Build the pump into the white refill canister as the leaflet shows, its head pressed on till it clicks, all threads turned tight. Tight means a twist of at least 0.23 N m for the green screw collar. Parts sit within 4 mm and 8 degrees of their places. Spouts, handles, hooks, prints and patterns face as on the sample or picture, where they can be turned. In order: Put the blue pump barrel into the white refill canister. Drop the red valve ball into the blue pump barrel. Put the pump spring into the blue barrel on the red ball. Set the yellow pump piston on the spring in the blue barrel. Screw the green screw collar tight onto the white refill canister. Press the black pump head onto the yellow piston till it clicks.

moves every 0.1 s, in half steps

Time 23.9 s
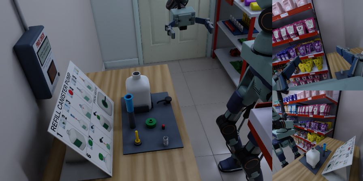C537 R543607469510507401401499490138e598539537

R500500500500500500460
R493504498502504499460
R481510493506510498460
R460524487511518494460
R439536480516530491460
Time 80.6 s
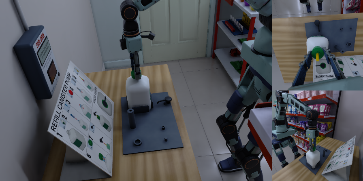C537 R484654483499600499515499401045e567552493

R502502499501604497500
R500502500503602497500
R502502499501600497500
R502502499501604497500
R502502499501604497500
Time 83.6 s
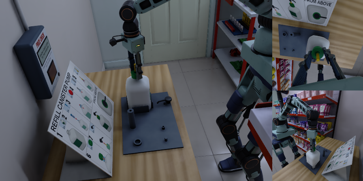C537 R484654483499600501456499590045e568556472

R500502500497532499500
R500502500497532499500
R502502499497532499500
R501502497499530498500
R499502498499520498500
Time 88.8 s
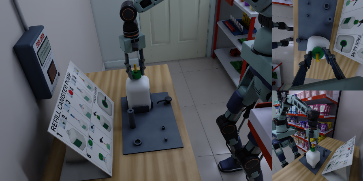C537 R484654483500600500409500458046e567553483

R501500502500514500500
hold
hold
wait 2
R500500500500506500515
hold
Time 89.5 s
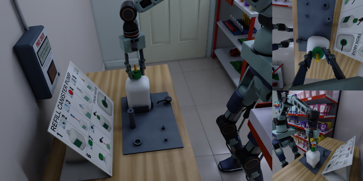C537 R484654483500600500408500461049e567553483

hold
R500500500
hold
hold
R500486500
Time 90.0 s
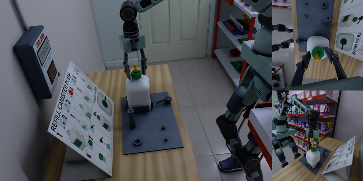C537 R484654483500600500407500463061e567553483

R500470500
R500442500500498500500
R502420499500496500493
R510408499502492499500
R523414499502482499500
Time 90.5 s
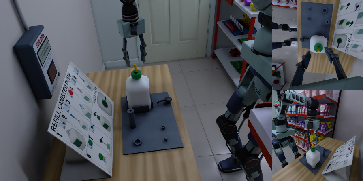C537 R486635483500600501409500458061e571548484

R548454499499460498500
R571506500499442498500
R571552500499434498500
R556578499500438500500
R544594499499440498500
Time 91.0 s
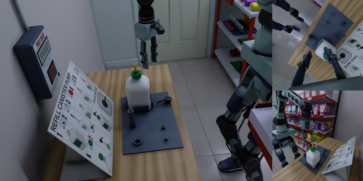C537 R502644483499600500443500418054e582538487

R542596499499442498500
R540596500500446500500
R540596500500446500500
R540596500500444500500
R538594501500446500500
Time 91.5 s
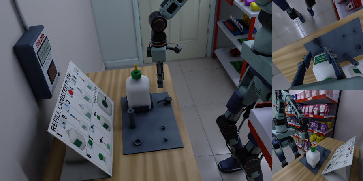C537 R512670483500600500493500400054e579541489

R538590501499450498500
R534580500500454500500
R523558499500466500500
R515534500500480500500
R508516499500490500500
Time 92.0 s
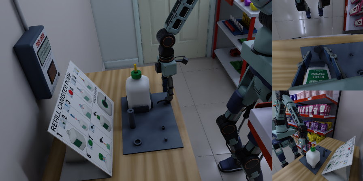C537 R519686483500600501524501403054e572546491

R503506501
hold
hold
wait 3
R500508500
R500518500
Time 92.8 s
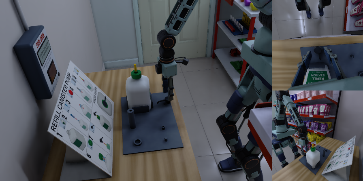C537 R519688483500600501525501403054e572547491

R498528501498500501500
R498532501
R501528502
R500522500
hold
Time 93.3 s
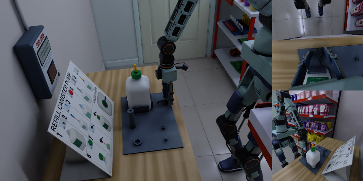C537 R519695483500600500525500403054e567551491

hold
R500500500
R500500500500500500460
R500500500500500500460
R500500500500500500460
R500500500500500500460
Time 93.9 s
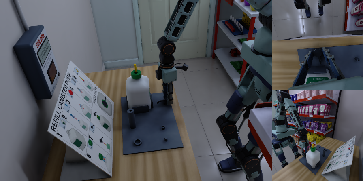C537 R519695483500600500525500403035e567551491

R500500500500500500465
hold
hold
hold
R500486500
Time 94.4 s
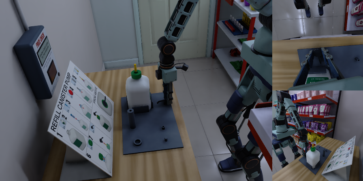C537 R519695483500600500525500403033e567551491

R500466500500502500500
R500438500500512500500
R498414501501528497500
R496400501501546497500
R494394500500560500500
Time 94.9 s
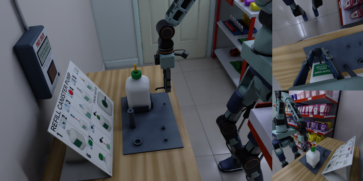C537 R518674483500600500499500400033e578541490

R494392500500566500500
R492392501499568498500
R490394501501568497500
R484396501502572499500
R470408503502574499500
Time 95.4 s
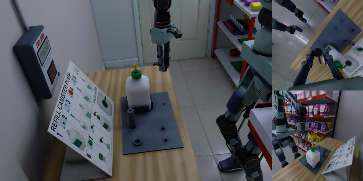C537 R515645483500600500438500422033e592532487

R453420504500576500500
R433444507500576500500
R419460509500576500500
R409482510502572499500
R407496511502564499500
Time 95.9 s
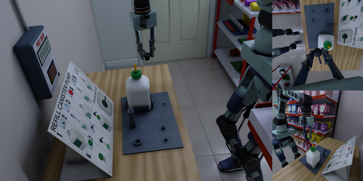C537 R495632486501600500402501480033e582539484

R429504508501546502500
R456504506499528503500
R480502504
R492502502501504502500
hold
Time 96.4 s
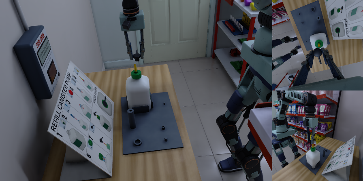C537 R487633487500600500400500498033e573547483

hold
hold
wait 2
R493504492
R487508485500502500500
R486512483500504500500
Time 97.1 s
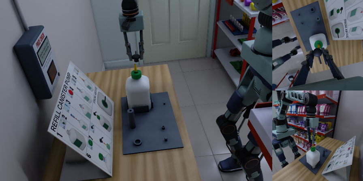C537 R485634485500600500400500499033e572548482

R489512487
R493506492
R497502497
hold
hold
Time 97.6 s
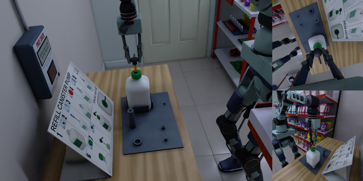C537 R484635483500600500400500500033e570549481

R500504500500502500500
R500510500
R500514500
R500518500
R500524500
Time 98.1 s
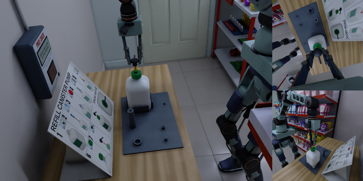C537 R484637483500600500400500501033e570550481

R500530500
R500530500
R500536500
R500536500
hold
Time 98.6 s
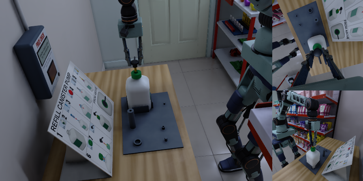C537 R484639483499600500400499501033e570550481

hold
R500522500
R500516500
R500510500
R500504500501500497524
hold
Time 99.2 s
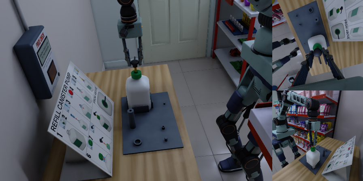C537 R484639483500600500400500501039e570550481

R500502500500500500500
hold
hold
hold
R500498500
R500486500
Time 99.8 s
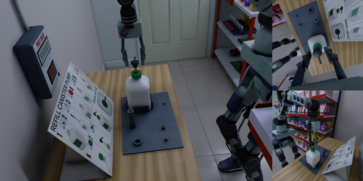C537 R484639483500600500400500501057e570550481

R500470500
R504446501
R515426501
R537422503
R552434505
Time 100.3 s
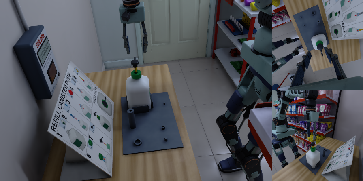C537 R487624484500600500400500501057e576544482

R547458504
R532478502
R515492501
hold
hold
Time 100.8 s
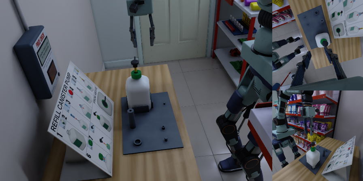C537 R495617484500600500400500501057e583538483

hold
hold
hold
hold
hold
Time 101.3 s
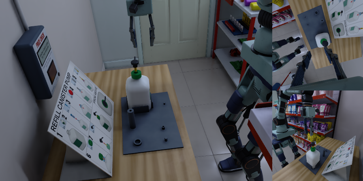C537 R495618484500600500400500501057e583538483

hold
hold
hold
hold
hold
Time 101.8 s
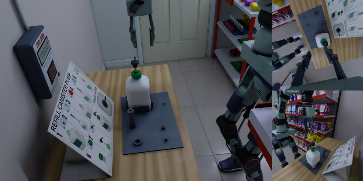C537 R495618484500600500400500501057e583538483

done
